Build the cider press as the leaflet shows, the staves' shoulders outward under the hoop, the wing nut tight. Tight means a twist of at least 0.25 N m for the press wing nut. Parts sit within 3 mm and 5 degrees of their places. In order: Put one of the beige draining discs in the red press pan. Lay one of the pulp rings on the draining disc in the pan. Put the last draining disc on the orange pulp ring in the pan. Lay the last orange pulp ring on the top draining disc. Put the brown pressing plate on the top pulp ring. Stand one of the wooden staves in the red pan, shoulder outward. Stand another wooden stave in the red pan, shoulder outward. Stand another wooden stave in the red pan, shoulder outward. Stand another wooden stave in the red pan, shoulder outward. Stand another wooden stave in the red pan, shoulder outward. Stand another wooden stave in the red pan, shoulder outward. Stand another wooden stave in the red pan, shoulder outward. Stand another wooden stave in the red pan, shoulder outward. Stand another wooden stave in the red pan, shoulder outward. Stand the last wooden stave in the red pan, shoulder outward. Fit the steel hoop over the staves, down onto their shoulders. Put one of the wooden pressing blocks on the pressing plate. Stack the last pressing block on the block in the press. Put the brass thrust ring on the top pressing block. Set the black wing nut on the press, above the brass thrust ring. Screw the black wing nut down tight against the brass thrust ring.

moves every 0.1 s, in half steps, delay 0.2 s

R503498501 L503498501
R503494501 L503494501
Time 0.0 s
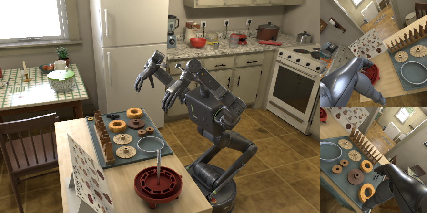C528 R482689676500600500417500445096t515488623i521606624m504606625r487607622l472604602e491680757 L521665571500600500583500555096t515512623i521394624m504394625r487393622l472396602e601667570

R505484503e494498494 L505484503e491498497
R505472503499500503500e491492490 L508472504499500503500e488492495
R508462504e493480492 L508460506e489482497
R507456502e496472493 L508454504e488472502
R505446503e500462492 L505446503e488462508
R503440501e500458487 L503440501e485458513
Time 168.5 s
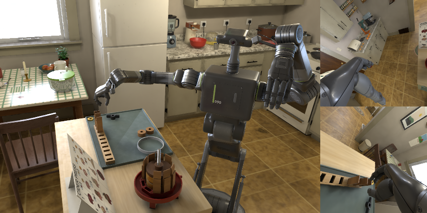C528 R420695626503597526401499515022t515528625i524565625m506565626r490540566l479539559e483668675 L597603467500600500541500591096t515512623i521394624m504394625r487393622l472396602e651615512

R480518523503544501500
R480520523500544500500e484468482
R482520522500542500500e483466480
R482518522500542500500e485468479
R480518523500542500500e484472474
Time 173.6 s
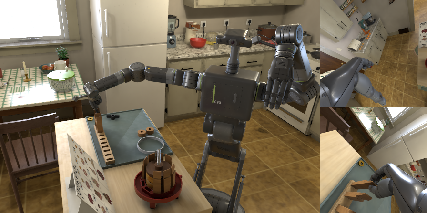C528 R406712643524597509465500594002t515538624i523556625m506555625r490542556l478541552e472652654 L597603467500600500541500591096t515512623i521394624m504394625r487393622l472396602e651615512

R451472448496482499500
R436486421494474500500
R439490406494470500500
R471490394494468502500
R510488390492466502500
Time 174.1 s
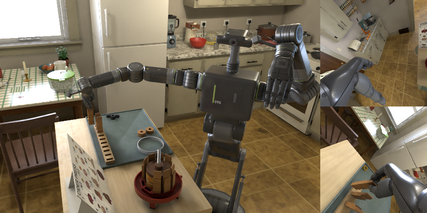C528 R393705627523597509449504586002t515538624i523556625m506555625r490542556l478542551e469648636 L597603467500600500541500591096t515512623i521394624m504394625r487393622l472396602e651615512

R545486394492468500500
R561484400492470500500
R567484400493472498500
R567484398493472498500t501519493r500501500
R566486396495472497500
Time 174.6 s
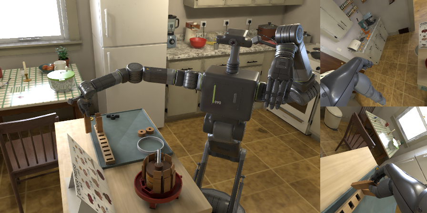C528 R402703604521597509430508571002t515538624i523556625m506555625r490542556l478542551e469646635 L597603467500600500541500591096t515512623i521394624m504394625r487393622l472396602e651615512

R566486396495472497500e501486475
R567486398494472495500e503482468
R567484400492472496500
R568484402492472496500
R567484400494472495500
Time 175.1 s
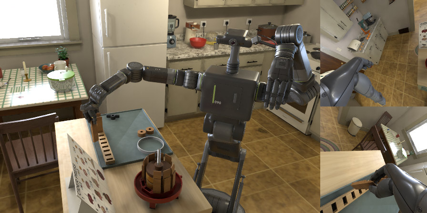C528 R419700576520597510415513550002t515538624i523556625m506555625r490543556l478542551e469643629 L597603467500600500541500591096t515512623i521394624m504394625r487393622l472396602e651615512

R567486398494472495500
R567486398494472495500
R567486398494472495500e512484438
R567486398496470495500
R567484398496472495500
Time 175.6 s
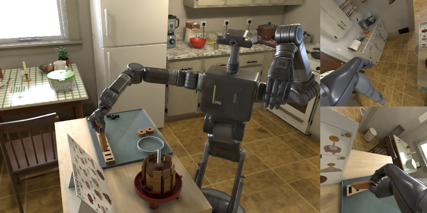C528 R434697551522597511406518528002t515538624i523556625m506555625r490543556l478542551e470641616 L597603467500600500541500591096t515512623i521394624m504394625r487393622l472396602e651615512

R567486400494472495500
R566486400494472495500
R567486398496472493500e533492425
R567486398496472493500e539490417
R567486398496472495500
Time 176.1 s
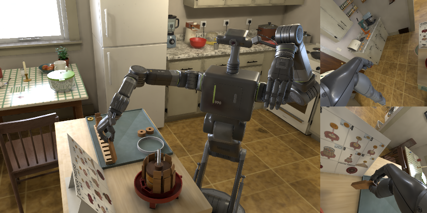C528 R448694528523596513403523507002t515538624i523556625m506555625r490543556l478542551e476639599 L597603467500600500541500591096t515512623i521394624m504394625r487393622l472396602e651615512

R567486398496472495500
R571488403496472495500
R580500419496474495500
R590512439497478497500
R581522471499488498500e521502479
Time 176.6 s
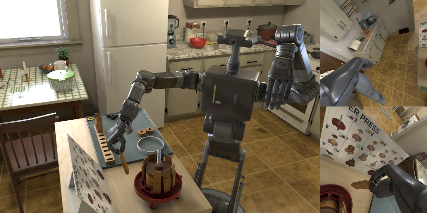C528 R464692504525596516405527484002t515538624i523556625m506555625r490543556l478542551e487639580 L597603467500600500541500591096t515512623i521394624m504394625r487393622l472396602e651615512

R566524496e506502492
R538516509
Rt500519493m500489494
hold
hold
